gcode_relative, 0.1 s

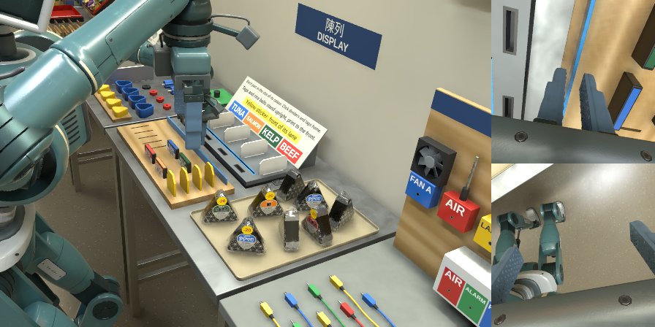R 324 -330 412, 0 0 -100, 0 -100 0, 110. L 445 266 61, 0 0 -100, -96 -26 0, 16. Base. Camera 229 -979 725, 24 83 -50, 97 -25 7

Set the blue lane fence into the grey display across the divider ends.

T2 G91 G1 X-0.2 Y0.0 Z-4.1
